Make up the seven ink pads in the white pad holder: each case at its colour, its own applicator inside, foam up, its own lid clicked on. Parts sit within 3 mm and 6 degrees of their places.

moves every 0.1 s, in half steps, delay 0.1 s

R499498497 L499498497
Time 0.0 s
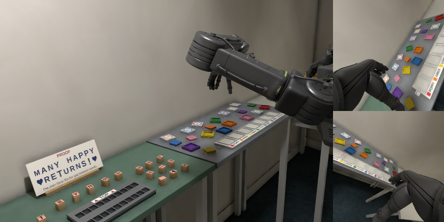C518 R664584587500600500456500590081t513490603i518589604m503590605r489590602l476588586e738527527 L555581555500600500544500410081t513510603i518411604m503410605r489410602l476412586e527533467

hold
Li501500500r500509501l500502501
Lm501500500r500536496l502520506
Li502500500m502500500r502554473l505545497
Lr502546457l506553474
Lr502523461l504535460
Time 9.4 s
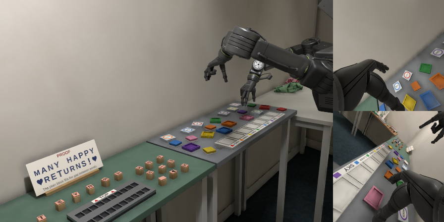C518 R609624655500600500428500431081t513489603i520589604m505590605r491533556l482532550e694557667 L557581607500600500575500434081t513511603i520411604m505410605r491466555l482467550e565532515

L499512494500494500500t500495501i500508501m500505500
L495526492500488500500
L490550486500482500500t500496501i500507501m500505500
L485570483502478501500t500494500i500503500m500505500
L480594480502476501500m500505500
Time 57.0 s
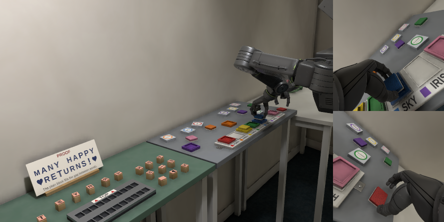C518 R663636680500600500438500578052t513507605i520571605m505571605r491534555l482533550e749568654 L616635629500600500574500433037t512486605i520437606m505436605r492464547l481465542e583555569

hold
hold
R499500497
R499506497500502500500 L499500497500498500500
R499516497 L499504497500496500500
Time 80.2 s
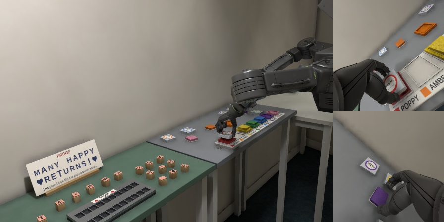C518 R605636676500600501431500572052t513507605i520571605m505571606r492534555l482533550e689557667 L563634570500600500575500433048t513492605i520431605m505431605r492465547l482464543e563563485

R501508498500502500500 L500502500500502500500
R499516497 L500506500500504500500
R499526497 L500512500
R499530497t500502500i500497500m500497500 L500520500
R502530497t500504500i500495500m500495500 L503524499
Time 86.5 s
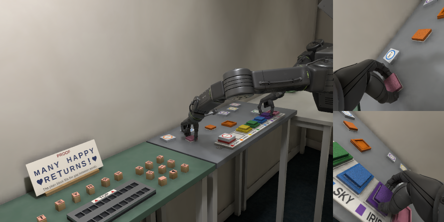C518 R629637644500600501425500566037t513512605i520562605m505562605r492536547l482535543e702560668 L525642584500600500550500413040t512487604i520435605m505435605r491467556l482468550e559565501

Lt501493500i499502500m500502500r500500499l500500499
Lt501486498i499506499m500505498r500500497l501500498
Rt502516497i499493498m500493498 L503498499t502481497i500509499m499508498
R501500498t501505500i500497500m500498500 L503486499t501483497l501499498
Rt500499500i500501500m500501500 L506472502t501482497i499510499m500509498r500500497l501500498
R501498498t499499500i500501500 L518452509500506500500
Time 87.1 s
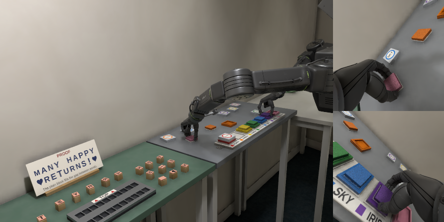C518 R628637644500600501425500566039t514511605i520562606m505562605r492536547l482535543e702560668 L525641584500600500550500413037t513485604i520436605m505435605r491467553l483467547e559564500

Rt499499500i500502500m500502500 L536440521500514500500i499510498l500500498
R503498499t500498500i500503500m500503500 L563440539500524500500t501482496r500500498l500500498e500470507
R503494499t500495500i500507500m500508500r500499501l500499501 L589450553500530500500e499470521
R502480501t500491500i500511500m500512500r500498503 L611466568500532500500r500500498l500499498
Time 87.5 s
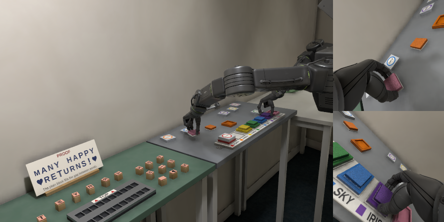C518 R628637644500600501425500566043t513509605i520565606m505564605r492536547l482535543e702560668 L530634588500600500543500410037t512486604i520436605m505436605r492467551l482467545e559560500

R499468509t500490500i500513500m500514500r500499505l500498504 L623480575500534500500
R489466536t500494500r500499504 L631492578501534498500
R476474566m500505500l501499505 L634496580501536498500r500499499l500499499
R467484595r500500502e519498500 L636498581501536498500e500494581
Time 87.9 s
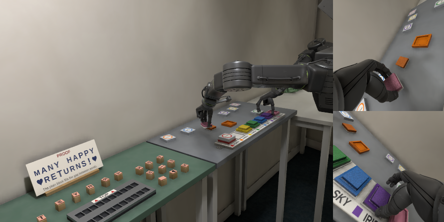C518 R628633647500600500425500566066t513499605i520578606m505579605r492534551l482533546e705558668 L548631600500600500526500404037t512486604i520436605m505436605r492467549l482466544e558559509

R459490614r500500502l501500503 L636500581500536500500
R458496627 L635498583500534500500
R455496631501502503500r500500502 L636498581500534500500r500499499l500499499
R454496633 L636498581501534498500e518502605
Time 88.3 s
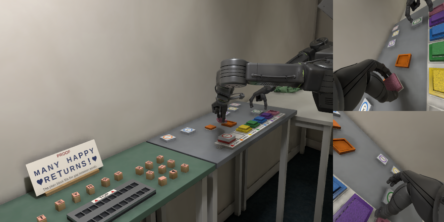C518 R621632664501600500425501566067t513499605i520579606m505579605r492534554l482533549e706558668 L569631613500600500508500400037t512486604i520436605m505436605r492466548l482465543e558559523

R453496631r500500502 L636498581501536498500
R453496631502502501500 L636500581501536498500
R453498631e440500497 L634500580500536500500r500499499
R454498630 L634498580500534500500
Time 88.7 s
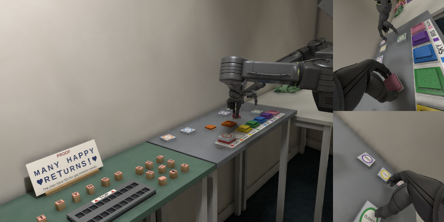C518 R614632685501600499425501567067t513499605i520579606m505579605r492534556l482533550e700558668 L590631626500600500489500401037t512486604i520436605m505436605r492465547l482465542e563559540

R453498627 L635498578501534498500e556508613
R457500618 L635498578501534498500e564510611
R461506604 L635498578503534499500e570512605
R471516577 L634498580503536499500
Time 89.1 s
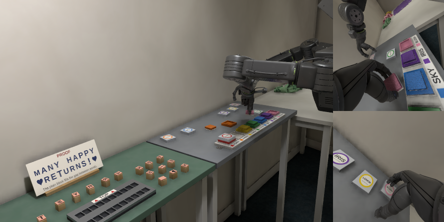C518 R607632705501600499426501567067t513499605i520579606m505579605r492534556l482533550e689561667 L610631639500600499471499404037t512486604i520436605m505436605r492464547l482465542e572560557

R482522550 L632498579503536499500
R491520525 L627498576503536499500e585556586
L618498568503534499500e583578573
L598506554501534498500e575588554
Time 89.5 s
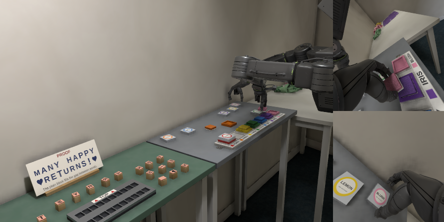C518 R603635713500600500426500567067t513499605i520579606m505579605r492534556l482533550e684565666 L630631652500600500453500412037t512486604i520436605m505436605r492464547l482465542e584567571

L575516542501534498500e569588540
L547522526501530498500e553574525
L526524512503526499500e538560515
L511518502502518501500
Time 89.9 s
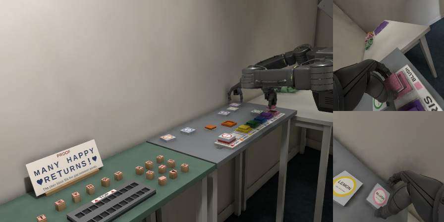C518 R603636714500600500426500567067t513499605i520579606m505579605r492534556l482533550e684565666 L642633659500600500438500422037t512486604i520436605m505436605r492464547l482465542e593579576

R501498496
hold
hold
hold
